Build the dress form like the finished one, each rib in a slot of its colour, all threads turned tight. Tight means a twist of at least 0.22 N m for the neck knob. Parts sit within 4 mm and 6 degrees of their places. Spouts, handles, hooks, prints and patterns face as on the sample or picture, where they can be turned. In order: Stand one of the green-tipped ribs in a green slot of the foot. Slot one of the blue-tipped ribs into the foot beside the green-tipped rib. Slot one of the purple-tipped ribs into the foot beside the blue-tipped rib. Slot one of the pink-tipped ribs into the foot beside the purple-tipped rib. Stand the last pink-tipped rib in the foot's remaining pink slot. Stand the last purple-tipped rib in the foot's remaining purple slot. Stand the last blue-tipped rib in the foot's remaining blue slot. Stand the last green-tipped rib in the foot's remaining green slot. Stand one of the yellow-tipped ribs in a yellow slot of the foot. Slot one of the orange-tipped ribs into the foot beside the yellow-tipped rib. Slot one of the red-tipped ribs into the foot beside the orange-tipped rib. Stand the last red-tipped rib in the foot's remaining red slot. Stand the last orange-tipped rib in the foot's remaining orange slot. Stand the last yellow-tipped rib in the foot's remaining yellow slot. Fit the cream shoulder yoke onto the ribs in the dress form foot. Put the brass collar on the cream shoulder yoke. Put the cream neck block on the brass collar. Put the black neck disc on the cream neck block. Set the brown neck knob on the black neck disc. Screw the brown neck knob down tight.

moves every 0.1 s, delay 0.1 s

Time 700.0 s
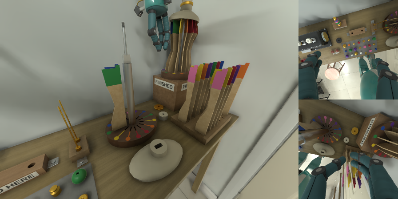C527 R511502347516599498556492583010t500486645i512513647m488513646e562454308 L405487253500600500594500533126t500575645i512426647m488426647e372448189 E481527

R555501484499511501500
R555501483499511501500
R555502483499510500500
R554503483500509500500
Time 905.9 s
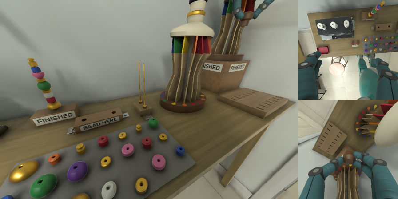C527 R575478351504599517406498534021t500481645i512520646m488519646e618440285 L404467255499600500594501533126t500575645i512426647m488426647e369443199 E481527

R455470497499485501500
R454471497500485500500
R454474497500484500500e472482516
R456478497500485500500
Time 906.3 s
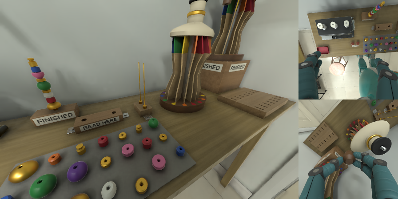C527 R555465349500599516401498512021t500481645i512520646m488519646e608434293 L404467255499600500594501533126t500575645i512426647m488426647e369443199 E481527

R463484497500488501500
R471492498500491501500
R481499499500494500500
R488504499500496500500
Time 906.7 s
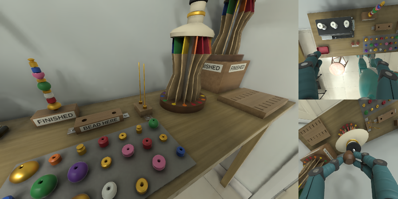C527 R539458348497599516400498493021t500481645i512520646m488519646e597429298 L404467255499600500594500533126t500575645i512426647m488426647e370443199 E481527

R495504500
R499502500
hold
hold
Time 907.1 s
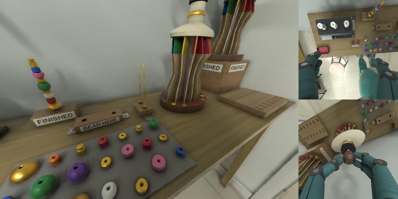C527 R535459347496599516401498489021t500481645i512520646m488519646e596429299 L404467255499600500594500533126t500575645i512426647m488426647e369443199 E481527

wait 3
R501500500
Rt500529485i500473488
hold
hold
R500502501
R499504501
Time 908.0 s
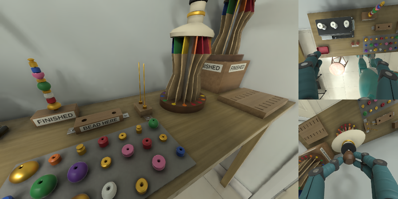C527 R536459347496599516401498489021t500481645i512520646m488519646e596429299 L404467255499600500594500533126t500575645i512426647m488426647e369443199 E481527

R500506501
R500507500
R500507500
R500505500
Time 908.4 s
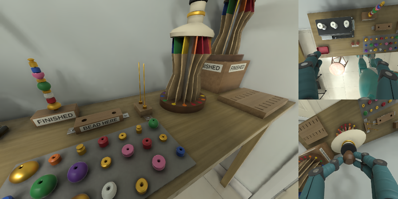C527 R536461348496599515401498489021t500481645i512520646m488519646e597430299 L404467255499600500594500533126t500575645i512426647m488426647e370443199 E481527

R500503500
hold
hold
R500501500500498500500t500516494i500486495m500488496
R500501500499495500500t500499500i500499500m500499500
